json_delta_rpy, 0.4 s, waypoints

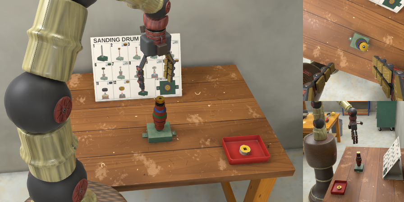R 536 -158 1121, 0 -1 -100, 61 -79 1, 95. Camera -368 -258 1783, 76 10 -64, 13 -99 1

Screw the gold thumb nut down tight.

{"arm": {"position": {"x": -8.4, "y": 2.9, "z": 7.2}, "rotation": {"roll": 0.3, "pitch": 0.4, "yaw": 0.0}, "grip": 1.00}}
